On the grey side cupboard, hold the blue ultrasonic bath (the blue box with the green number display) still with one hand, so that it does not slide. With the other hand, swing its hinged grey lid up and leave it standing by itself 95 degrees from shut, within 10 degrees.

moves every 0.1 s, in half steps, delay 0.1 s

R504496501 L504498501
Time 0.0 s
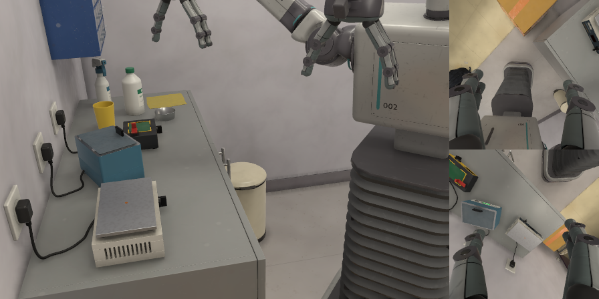C526 R468548511500600500583500445126t500425646i512574647m488574647e512515591 L547552435500600500417500556126t500575645i512426647m488426647e639510418

R502502499 L502504499e490514494
R501516498e502510491 L501516498e484542480
R501532498502500499500e503524489 L501534496502500499500e479568469
R501544496e501538487 L501548496e478580465
R501552496e500546492 L501554498e478582465
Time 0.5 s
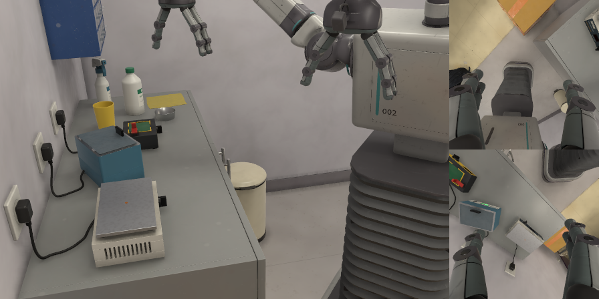C526 R468554511500600501583500445126t500425646i512574647m488574647e512518590 L547558435501600501417500556126t500575645i512426647m488426647e637518414

R502550501e500548494 L502550501e481576468
R505540503e500548492 L505540503500500500500e480568474
R505532503500500500500e499546490 L505532503e481562478
R505538503e499548488 L504538501e481566476
R502538501e501548487 L504538499e479566477
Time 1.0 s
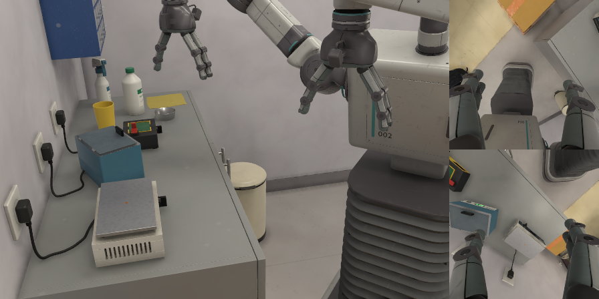C526 R468567510501600501583500445126t500425646i512574647m488574647e513531589 L546571435501600501417500556126t500575645i512426647m488426647e632537406

R502536501e501548489 L502538501e479566477
R505534503e502550491 L505536505e477566477
R505530505e504548491 L505530505e478564479
R506522507498500501500e507546490 L506522507498500501500e474562482
R508510506e509534489 L506508507e476548488
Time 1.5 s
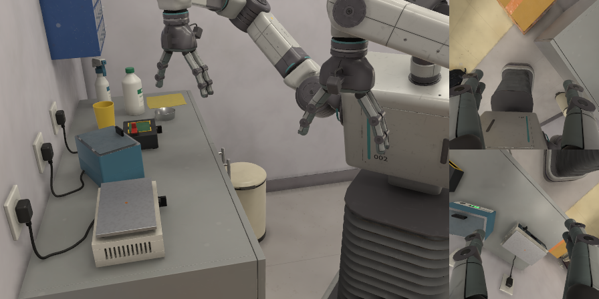C526 R468578510501600501583500445126t500425646i512574647m488574647e514544588 L546581435501600501417500555126t500575645i512426647m488426647e628554400

R508496506499500502500e506512492 L506496507498500501500e484524496
Re501496496 Le494506500
hold
L504502499
hold
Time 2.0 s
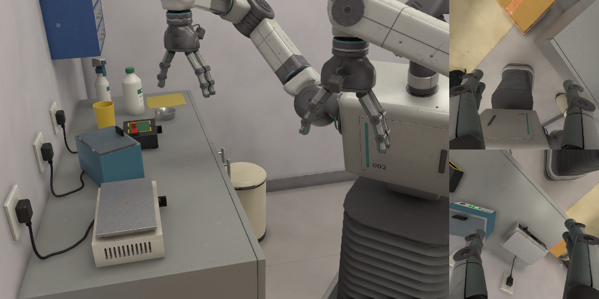C526 R469578512499600500583500444126t500425646i512574647m488574647e517549588 L547581436500600500417500556126t500575645i512426647m488426647e625560399

R494502500502498499500 L494504502499502502500t500498500i500501500m500501500
R483500505500494500500 L484508517496506509500t500493503i500506502m500506502e495496505
R466498514500490500500 L472512533494512516500t500499500i500502500m500502500e494494508
R450500522500484500500 L457516545492516523500t500495501i500504501m500504501e484498511
R439504525500480500500 L446520550491520527500t500486503i500510503m500510503
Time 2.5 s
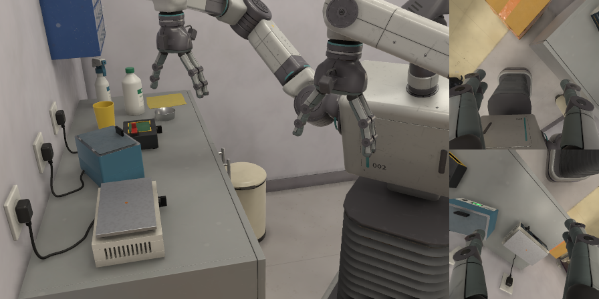C526 R463578513500600500586500449126t500425646i512574647m488574647e515549587 L542584440492600497421495561125t500571647i512429647m488429647e624559400

R437506526500478500500e481500483 L443522549491520527500t500501500i500499500m500499500
R439506525500478500500e489490476 L443524547491520527500t500495501i500505501m500505501
R440504523501478502500 L445522549490522530500t500508497i500495498m500495498
R440506525501476502500 L446520546490522530500
R439508525501476502500 L446520546490520530500
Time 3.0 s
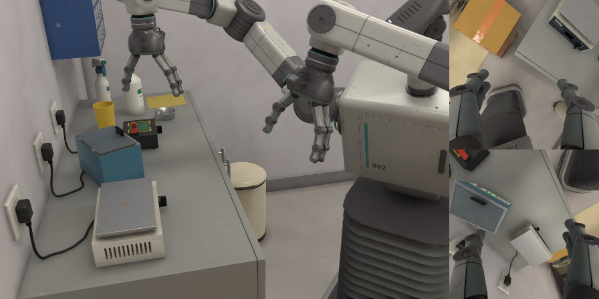C526 R445581520500600500595500468126t500425646i512574647m488574647e510550584 L526590453466594493437483576118t500568647i512433648m488433648e618560403

R439512525501476502500e478496473 L444522545490520530500i500498499m500498499
R444512522501474502500e482492472 L445522542490522530500
R448512521501474502500e477502475 L447522540492522529500
R452516520500476500500 L446522538492520529500
R453518519500474500500 L444522538490520530500
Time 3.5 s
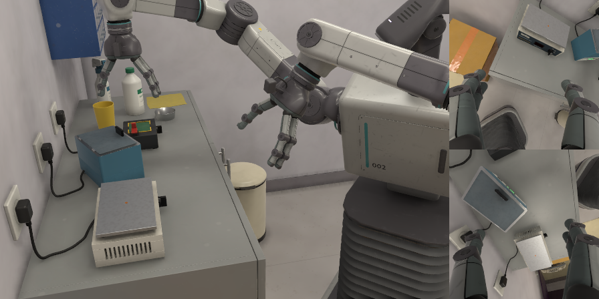C526 R428585527500600500600500493126t500425646i512574647m488574647e503552578 L508597466439579494461476589125t500572646i512430647m488430647e612564406

R457520518501474502500 L446522536489522528500
R461518517501476502500 L449520533489522528500
R465520516501476502500 L449520533490520530500
R468522513501474502500 L446520532490520530500
R470524512500474500500 L446520530490522530500
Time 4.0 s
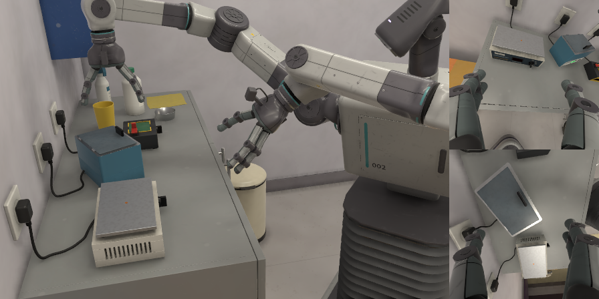C526 R418591531500600500599500515126t500425646i512574647m488574647e499555576 L494602475421562501483477596125t500572646i512430647m488430647e607568408

R475524513500476500500 L448520529492522529500
R478526510501476502500 L449518525492520529500e480524510
R482526509501476502500 L449520525489520528500e473530516
R486528508500474500500 L448518523490520530500e473538514
R488532508500474500500 L448520523490522530500
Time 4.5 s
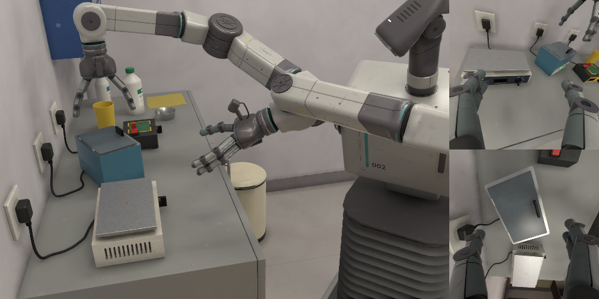C526 R410599534500600500593500537126t500425646i512574647m488574647e494559574 L478607483409540513507485599125t500572646i512430647m488430647e601574411

R491532505501476502500 L447518519489520528500
R495530504501476502500 L451518518491520527500
R499526502500480500500 L459514516492518525500
R502522501500484500500 L468510511493514519500
R504516501500488500500 L477506508496510514500
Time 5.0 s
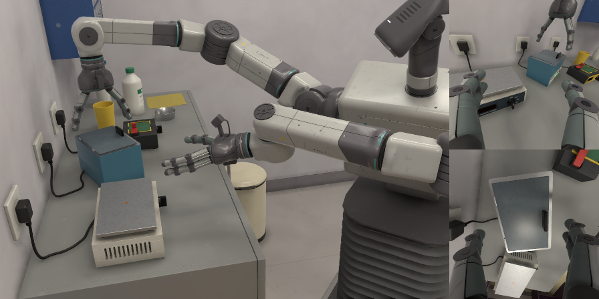C526 R407608535500600501582500557126t500425646i512574647m488574647e492565576 L464613488406518528528498596125t500572646i512430647m488430647e594588415

R505508503500492500500 L489502505498506509500
L499500502499502504500
L502498501
hold
hold
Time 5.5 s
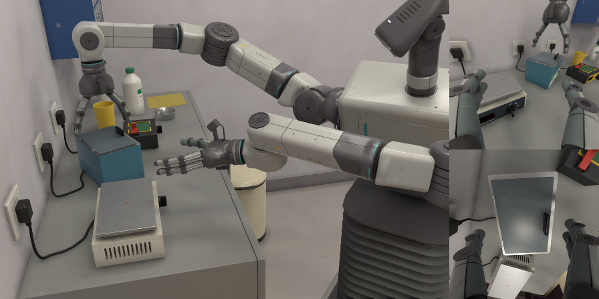C526 R408610535500600501580499560126t500425646i512574647m488574647e492565576 L462613489406514531531500595125t500572646i512430647m488430647e593591416

hold
hold
R507494502 L504494501
R507492502 L506494500
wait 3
R504510501
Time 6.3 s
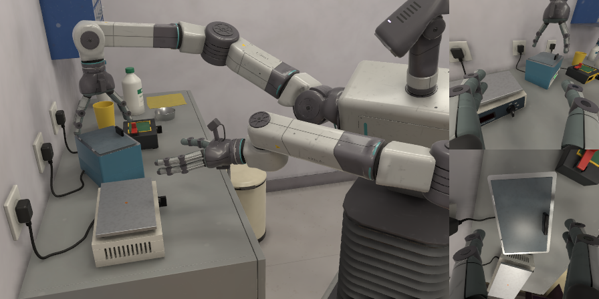C526 R408609535500600501580499560126t500425646i512574647m488574647e492565576 L462613489406514530531500595125t500572646i512430647m488430647e593591416

R505526503498500501500
R505538503
R504542501
R504540501
R504536501
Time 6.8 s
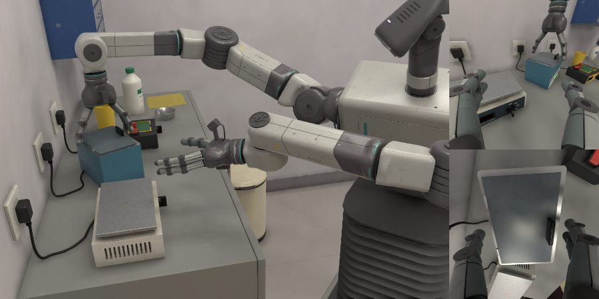C526 R408618535500600500580500560126t500425646i512574647m488574647e492569579 L462613489406514530531500595125t500572646i512430647m488430647e593591416

R504528501
R504518501
hold
R504500501
hold
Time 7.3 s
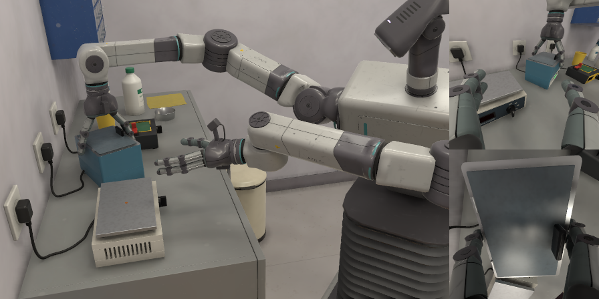C526 R408625535500600500580500560126t500425646i512574647m488574647e492571580 L462613489406514530531500595125t500572646i512430647m488430647e593591416

Rt500505500i500495500m500495500
Rt500511500i500489500m500489500
Rt500504501i500497501m500498501
Rt500507504i500495503m500495503
Rt500514506i500489505m500489505
Rt500516505i500486505m500486505
Rt500517503i500486503m500486503
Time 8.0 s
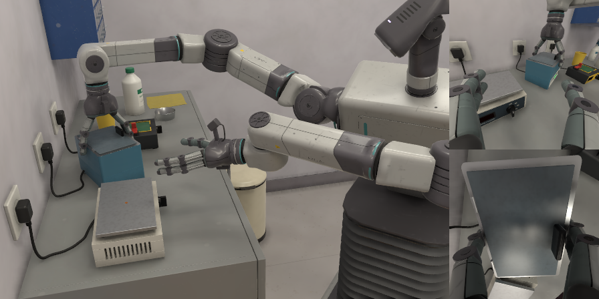C526 R408624535500600500580500560122t500430647i512570648m488570648e492571580 L462613489406514530531500595125t500572646i512430647m488430647e593591416

Ri500486503m500486503
hold
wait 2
R510496499498502501500
R516496498
R526496495500506500500
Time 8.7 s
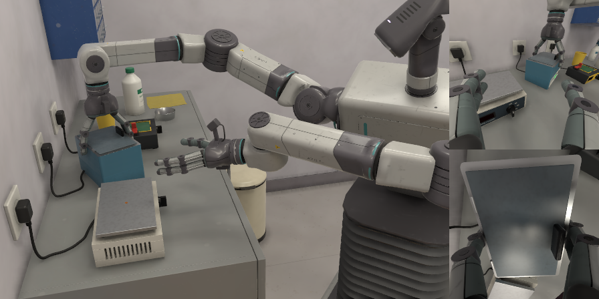C526 R408625535500600500580500560120t500431647i512569648m488569648e492571580 L462613489406514530531500595125t500572646i512430647m488430647e593591416

R533496491500508500500
R539496489500510500500
R542496486498510501500 L504496501
R542496486498510501500
R542496486500510500500
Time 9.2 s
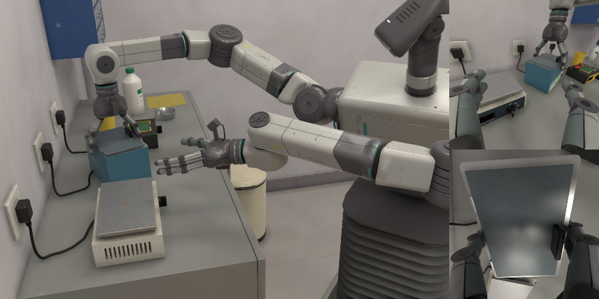C526 R416625533500600500585500553120t500431646i512568648m488568648e496568584 L462613489406514530531500595125t500572646i512430647m488430647e594591415

R542496488500510500500
R544496486498510501500
R544496486498510501500
R542496486500510500500
R535496490500510500500
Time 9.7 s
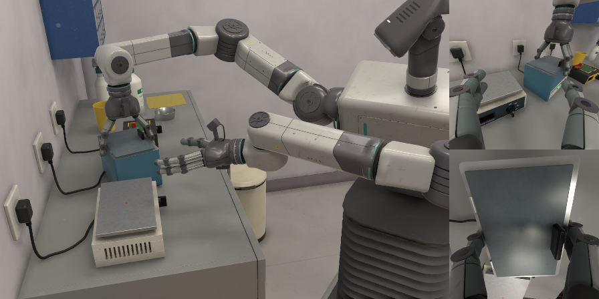C526 R425625529500600500589500546120t500430646i512568648m488568648e500565587 L462613489406514530531500595125t500572646i512430647m488430647e593591416

R527496492
R519496495498504501500
hold
hold
hold
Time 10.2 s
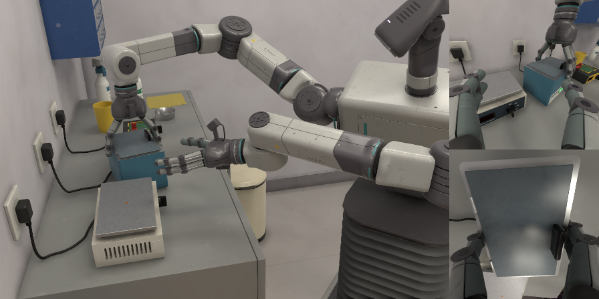C526 R429625528500600500591500542120t500430646i512568648m488568648e503563588 L462613489406514530531500595125t500572646i512430647m488430647e593591416

hold
R510496499i500489503m500489503 L504496501
R514496498501502502500
R516496498501504502500
R518496497498504501500
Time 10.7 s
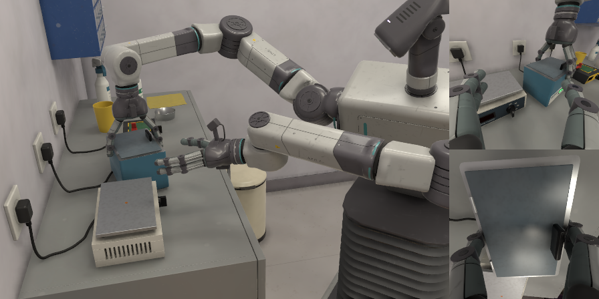C526 R430625528500600500591500541120t500430646i512568648m488568648e503563588 L462613489406514530531500595125t500572646i512430647m488430647e593591416

R517496495498504501500
R517496495500504500500
R517496495500504500500
R519496495498504501500
R520496497499504502500
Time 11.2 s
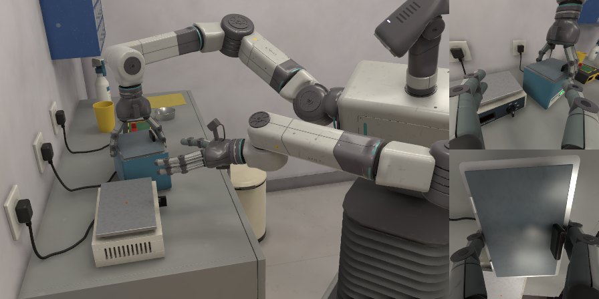C526 R432625527500600500592500538120t500430646i512568648m488568648e504562589 L462613489406514530531500595125t500572646i512430647m488430647e594591415

R520496497501504502500
R517496495500504500500
R515496496500504500500
R517496495498504501500
R517496495499506502500
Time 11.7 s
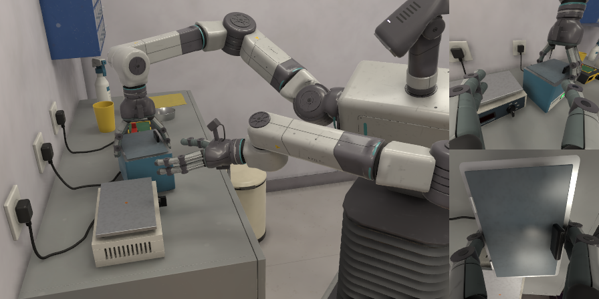C526 R435625526500600500593500536120t500430646i512568648m488568648e506561589 L462613489406514530531500595125t500572646i512430647m488430647e594591415

R517496495
R517496495500504500500e494506500
R517496495500504500500
R515496496498504501500
R514496498
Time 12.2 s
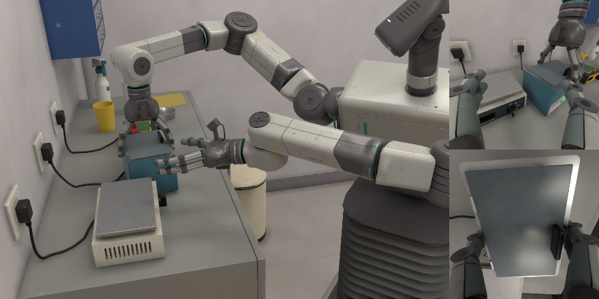C526 R438625525500600500595500532120t500430646i512568648m488568648e507561590 L462613489406514530531500595125t500572646i512430647m488430647e594591416

hold
R506496500501502502500t500518505i500490503m500490503
hold
hold
Rt500514504i500492502m500492502
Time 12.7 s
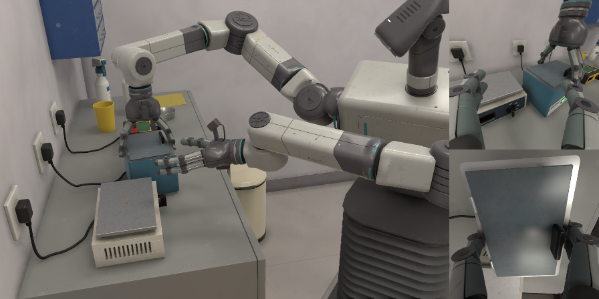C526 R439624524500600500595500531121t500430647i512568648m488568648e507561590 L462613489406514530531500595125t500572646i512430647m488430647e594591416

R505498503t500505501i500497501m500497501
Rt500499500i500501500m500501500
R505494503t500499500
R504482501t500500501i500502500m500502500
R504466501
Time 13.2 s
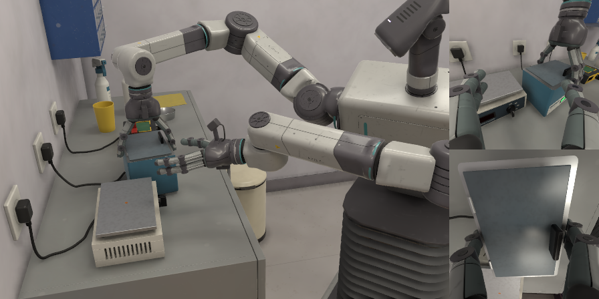C526 R439624524500600500595500531126t500425645i512569648m488569648e507561590 L462613489406514530531500595125t500572646i512430647m488430647e594591416

R504446501
R505432503
R507436502498512501500t500501501
R509450504496524501500t500501499i500500499m500500499
R512464505494532502500t500506499i500495499m500495499 L502498501
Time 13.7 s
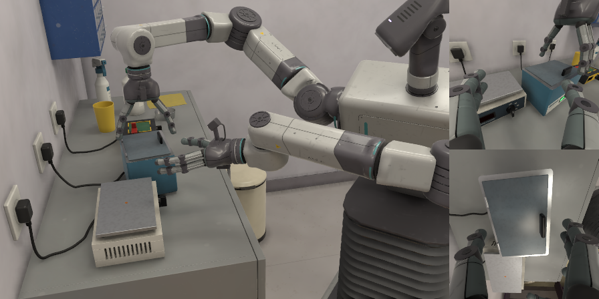C526 R440610525500600499597501523126t500427647i512570648m488570648e510557590 L462613489406514530531500595125t500572646i512430647m488430647e594591416

R512472505495536504500t500510499i500491499m500491499
R512484505494538502500t500510499i500490499m500490499
R511492503494538502500t500509499i500490499m500490499
R509496504494538502500t500507500i500490500m500490500
R512494505494536502500t500506500i500489500m500489500
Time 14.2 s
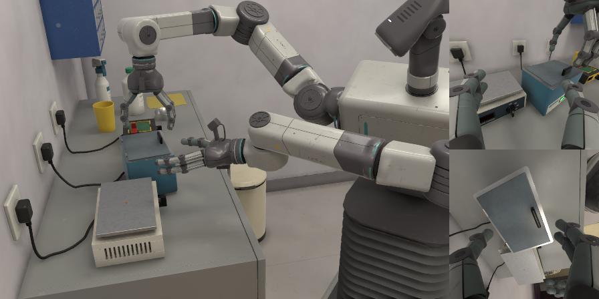C526 R442607525496600494599503488097t500441645i512556647m488556647e516553591 L462613489406514530531500595125t500572646i512430647m488430647e593591416

R512494505494536502500t500506500i500488500m500488500
R512494505495538504500t500507500i500489500m500489500e509498504
R512496505495538504500t500508500i500488500m500488500e501514512
R512496505494536502500t500508500i500488500m500488500e499516513
R511496503494536502500t500508500i500495500m500495500e500510508
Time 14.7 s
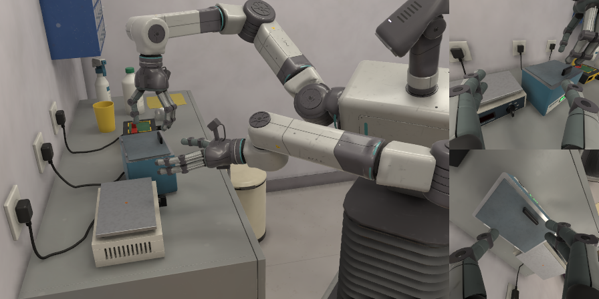C526 R444606526492599491591504458073t500450646i512541647m488541647e519553594 L462613489406514530531500595125t500572646i512430647m488430647e593591416

R509494504494538502500t500509500i500495500m500495500e499516511
R511494503494538502500t500509500i500497500m500497500e500512508
R512496505496538501500t500506500i500499500m500499500e505502505
R512494505496536501500t500504499i500495499m500495499e502510508
R511494503494536502500t500502500i500499500m500499500e500514508
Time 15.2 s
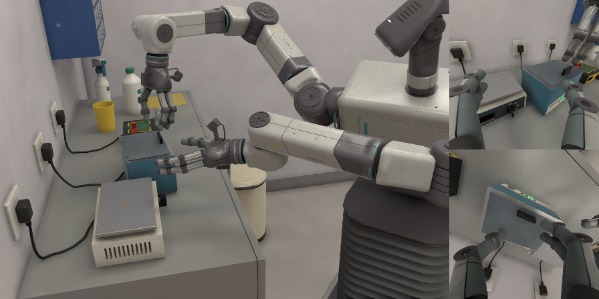C526 R446606527487599490568502427055t500462645i512534647m488534647e523556598 L462613489406514530531500595125t500572646i512430647m488430647e593591416

R511496503494536502500t500503500i500498500m500498500e500510508
R512496505495536504500t500510499i500494499m500494499e496514509
R512494505495538504500t500501500i500499500m500499500e500510508
R511496503494538502500t500500501i500501500m500501500e497512505
R511494503494538502500t500497501e493516506
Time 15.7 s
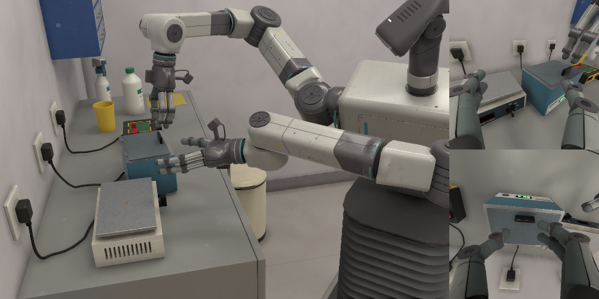C526 R448605528481598491539499408047t500467645i512531646m488531646e525559601 L462613489406514530531500595125t500572646i512430647m488430647e593591416

R511494503494536502500t500499500e497508503
R511494503496532501500e497508503
R509496504496526501500i500501500m500501500e488516503
R507496502496520501500e490514501
R505496503498514501500
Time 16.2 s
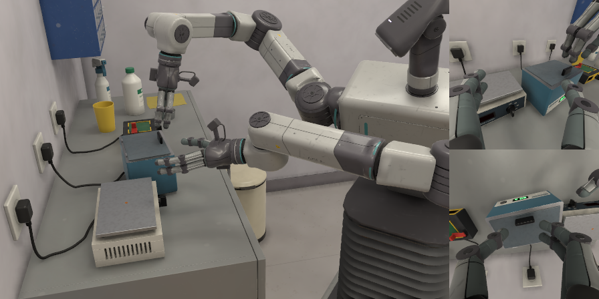C526 R450605529478597492513495401050t500466645i512532646m488533646e525563603 L462613489406514530531500595125t500572646i512430647m488430647e593591416

R504496501501508502500
hold
hold
hold
R498506499 L494502502501500502500
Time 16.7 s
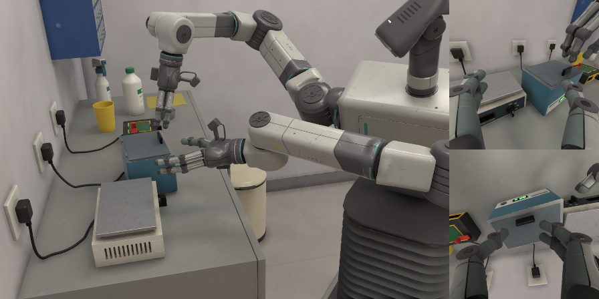C526 R450605529477597493509495401050t500466645i512533646m488533646e526562603 L462613489406514530531500595125t500572646i512430647m488430647e593591416

R495516497 L485504504501500504500
R493526496499498498500 L477510506502500506500e484540519
R491530496 L477514506502500506500e485556521
R491528496 L481518505502498506500e488558518
R495524497 L488518503502498506500e490552517
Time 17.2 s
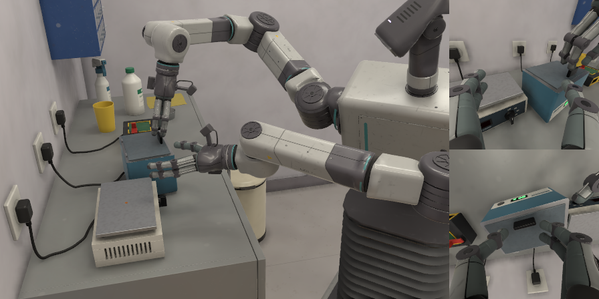C526 R447611528478597493510495401050t500466645i512533646m488533646e524563603 L457616490405511530531500595125t500572646i512430647m488430647e591599419

R498520499 L494520502e496550514
R499510498t500503500i500498500m500498500 L496514501501500504500
R502504499t500508500i500492500m500492500 L501512504501500504500
Rt500506500i500495500m500495500 L502508501501500504500e500530506
Le499518504
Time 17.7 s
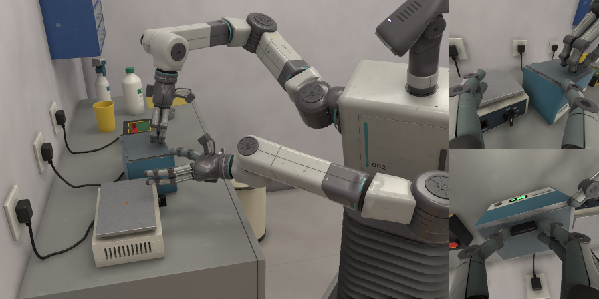C526 R446616527478597493510495401042t500470646i512529646m488529646e522564603 L455621491405507530530500595125t500572646i512430647m488430647e590611421

Rt500506498i500496499m500496499 L502502499
Rt500508498i500494499m500495499
hold
Rt500509498i500492498m500496499
Rm500497499
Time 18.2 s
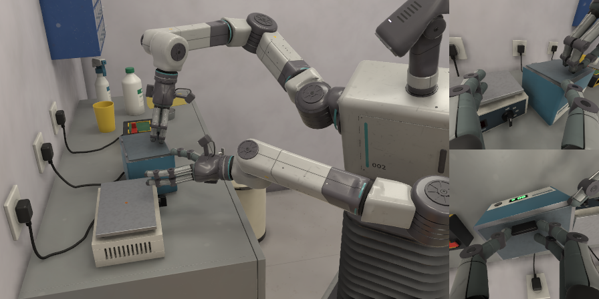C526 R446616527478597493510495401035t500472645i512528646m488522645e522564603 L455621491405506530530499595125t500572646i512430647m488430647e590614422

Rm500497500
R502490499
R500482500499500498500i500492499
R496472499
R491466498501500496500
R487462497503500495500
